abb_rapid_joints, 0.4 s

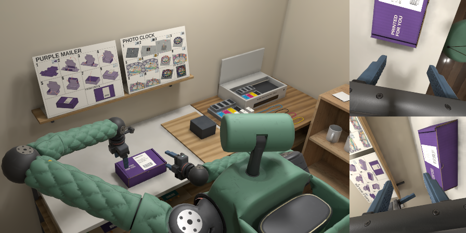R joints 49 41 -79 144 158 93 -8, 594 -61 186, 98 9 -20, -21 7 -98, 60. L joints 109 42 -116 114 99 -65 -22, 713 124 179, 4 -12 -99, -100 -1 -4, 80. Torso joints 710. Base. Camera -456 706 1285, 67 -50 -55, -58 -81 4
T_ROB_R: MoveAbsJ [48.8,40.9,-78.8,143.9,158.5,93.3,-8.5], vmax, fine, tool0;
T_ROB_R: g_MoveTo 59.8;
T_ROB_L: MoveAbsJ [109.3,41.6,-116.1,113.7,98.6,-65.2,-22.1], vmax, fine, tool0;
T_ROB_L: g_MoveTo 79.8;
Set_torso [710.4];
Set_base [0.0,0.0,0.0];

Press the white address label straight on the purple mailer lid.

T_ROB_L: MoveAbsJ [109.4,41.6,-116.0,113.9,98.7,-65.3,-21.9], vmax, fine, tool0;
Set_base [0.0,-0.1,0.0];
